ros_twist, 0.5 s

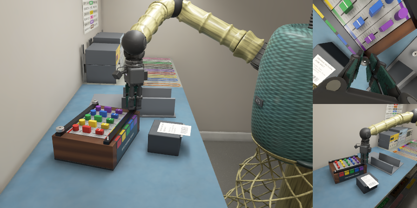R 683 -35 126, 0 1 -100, 28 -96 -1, 20. Base. Camera 708 902 511, -11 -92 -38, -99 10 4

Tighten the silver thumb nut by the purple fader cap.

twist: {linear: {x: 0.000, y: 0.000, z: -0.001}, angular: {x: -0.01, y: -0.01, z: -1.98}}
gripper: {position: 0.000}
cmd_vel: {linear: {x: 0.000, y: 0.000}, angular: {z: 0.000}}
